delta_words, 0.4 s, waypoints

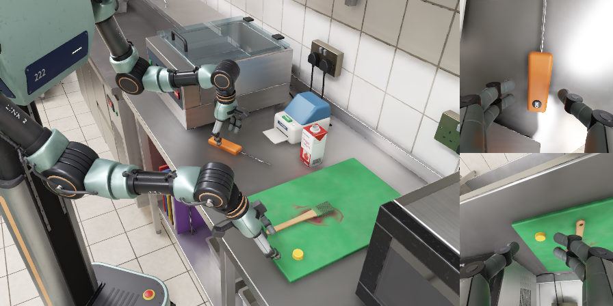R 87 736 641, 52 85 11, -22 1 98, 49, tips 0 -33 146, 12 32 147, -12 32 147. L -20 773 1136, -1 99 13, -60 10 -79, 62, tips 0 40 145, 12 -39 147, -12 -39 146. Camera 1706, -1 60 80, 100 1 0

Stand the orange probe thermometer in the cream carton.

R right 0 open 1t500500500i500500500m500500500 L left 1 down 17 cw 1t500500500i500500500m500500500
